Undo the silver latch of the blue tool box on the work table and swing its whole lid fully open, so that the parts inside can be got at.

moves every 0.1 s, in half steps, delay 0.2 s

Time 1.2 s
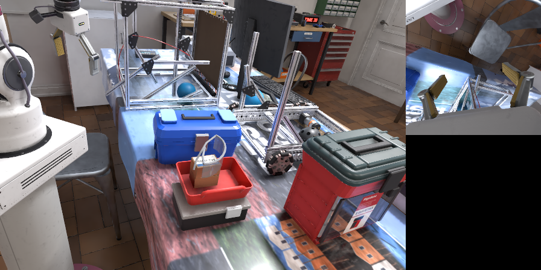C531 R409577470495598521414485549144

hold
R513498493499508502500
R535496484496522503500
R565494468496542504500
R594492456495560506500
R615492446493574505500
R625492440493582505500
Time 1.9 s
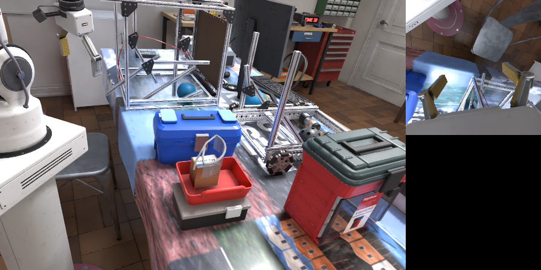C531 R415576467495598520421484560144

R629492435493586505500
R632494435494586504500
R633496433494586504500
R632496435495586502500
R632496435496588503500
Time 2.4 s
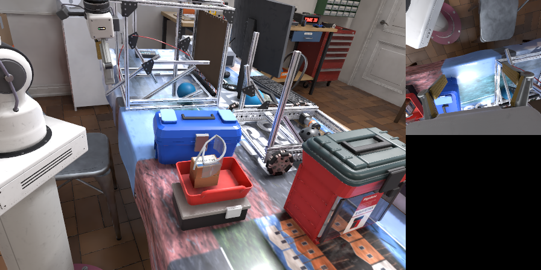C531 R438575456501598518464483592144

R632498435496588503479
R633500433499588502500
R633502433499586502460
R633504433500586500460
R634504436501586498460
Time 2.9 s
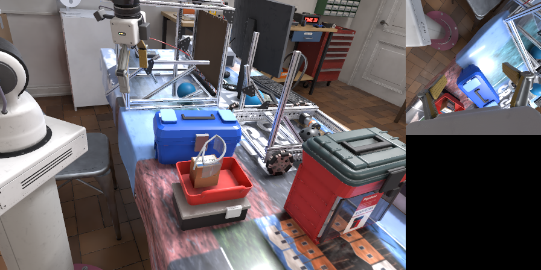C531 R461574445506599515515485598144

R634506436501586498468
R634508436504586497465
R633512437505586498500
R634516440506586496500
R626520445506582496500
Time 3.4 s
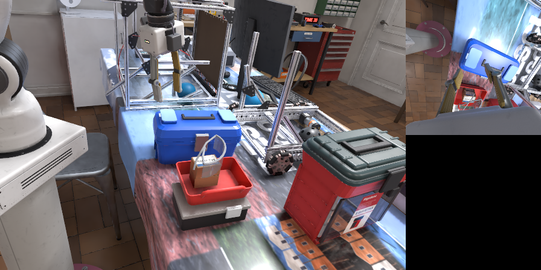C531 R486575432512599511565484574062

R611522453506572496500
R588522464504558496500
R564520476504542497500
R540514487502526496500
R522510496501514498500
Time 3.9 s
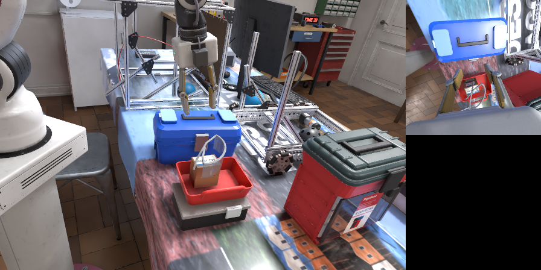C531 R510579421518598507594481529062

R510504498
hold
hold
R504530497496502507500
R508560497495502513500
R511588501494502521500
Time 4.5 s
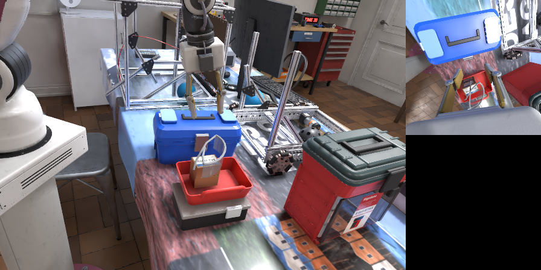C531 R514580420520598506596479521062

R509600505493500523500
R506598510493500519500
R503590513495500513500
R500570513
R499550511499500502500
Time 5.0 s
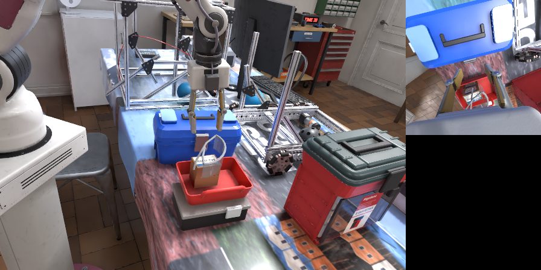C531 R515593420509600503597490520062

R499528506
hold
hold
R500502500500500500470
hold
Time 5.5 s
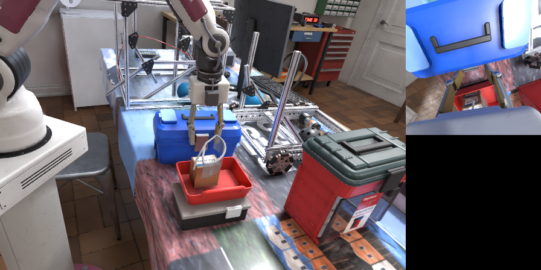C531 R515605422505600501598495521062

R500500500
hold
hold
hold
hold
hold
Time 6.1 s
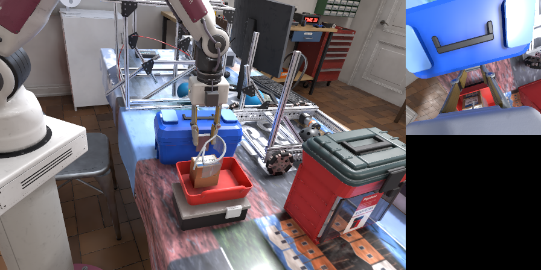C531 R515605422505600501598495521040

R500500496511500501490
R503502490521500504500
R504504484533500510500
R506506479537500515508
R508508475527500514500
R508510471511500510500
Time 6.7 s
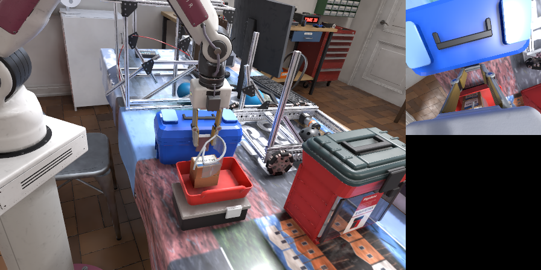C531 R515605421502599512598496520039

R508514471493500505500
R507520468479500501500
R506524474473500495500
R505526478472500493500
R504526484477500493500
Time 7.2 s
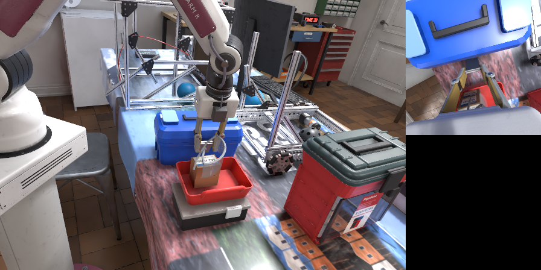C531 R517607416496599516598500520040

R502524487480500495500
R502520492
R500514496492500498519
hold
R500506500
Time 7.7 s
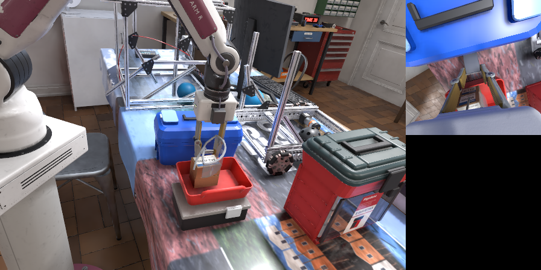C531 R517611412499600502598500520040

hold
hold
hold
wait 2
R497496519514498503500
R495494540529496506500
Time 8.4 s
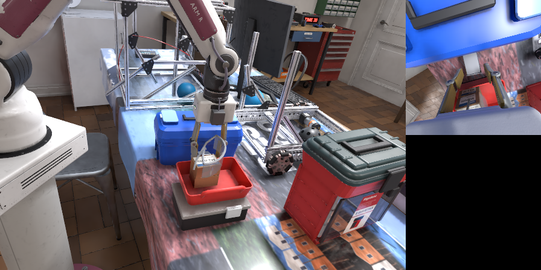C531 R517612412500600501598500520059

R493494550542496510500
R493494550545496509500
R493494539540498509500
R495488527532500507500
R499482515
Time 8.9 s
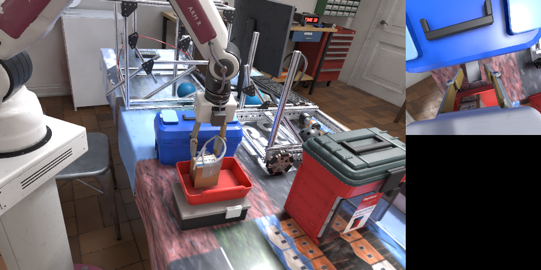C531 R516612418496598518597500522059

R499472506
R500462504
R499454506
R496440512
R495430518
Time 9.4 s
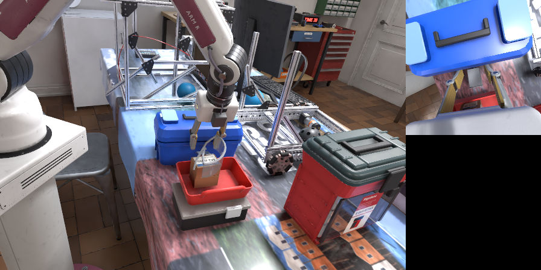C531 R516608422493595531597500522059

R493420528502500496500
R490416538503502495500
R485416551503504490500
R483420565504504488500
R480428579504504488500
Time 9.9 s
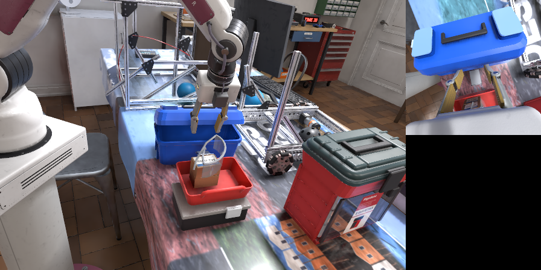C531 R515596425493595531597499523059

R479438590504504488500
R474452595504504488500
R473464596504504488500
R474476592504504488500
R475486588505504491500
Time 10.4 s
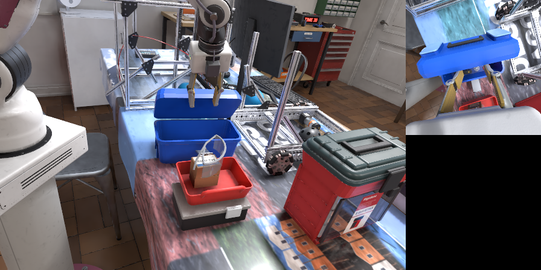C531 R511581440502594533598491520059

R479492577504502493500
R484498563
R491500540
R494500521
R498500508
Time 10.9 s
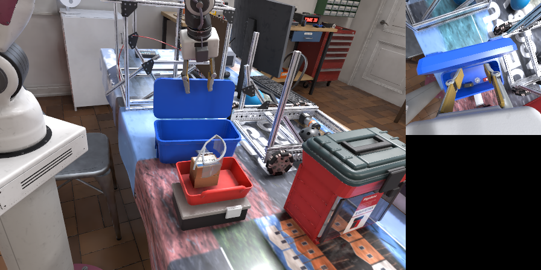C531 R507578455508594534597485517059

hold
hold
hold
R504498479497502496540
R506494458494504495540
R503488428489506490540
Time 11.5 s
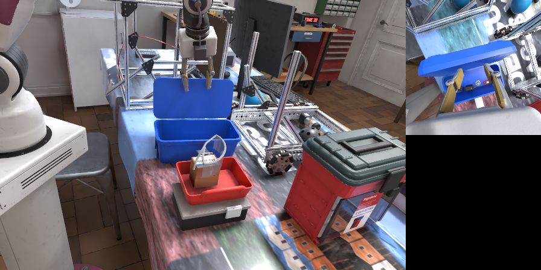C531 R506578459509593535597484517059

R499482405487508487540
R488478391486510484540
R480474389484510483540
R474476401485510486540
R474478419486508488534
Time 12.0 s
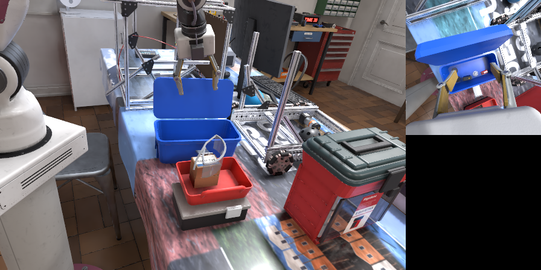C531 R506576446516594529597479515099

R480484447
R488492471494502495500
hold
hold
hold
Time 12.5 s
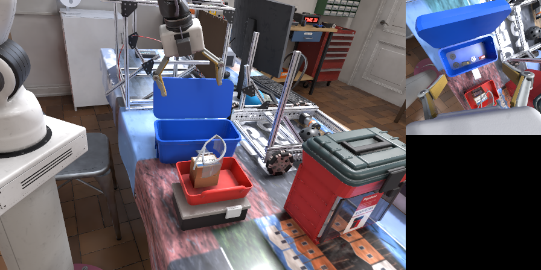C531 R502572432525595521595472512144

hold
hold
hold
hold
hold
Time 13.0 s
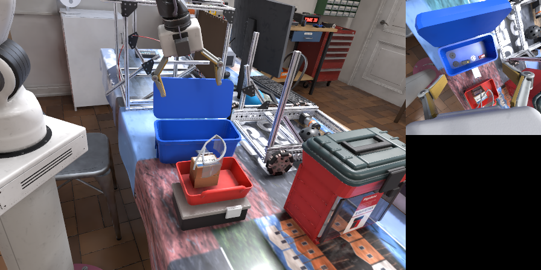C531 R502572431525595520595472512144

hold
hold
hold
hold
hold
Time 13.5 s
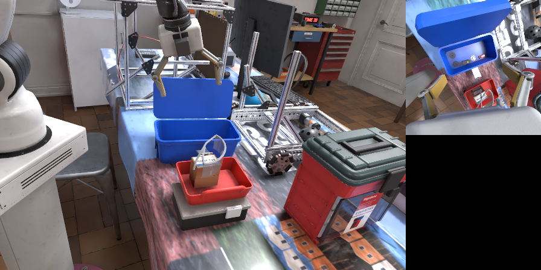C531 R502572431525595520595472512144

done
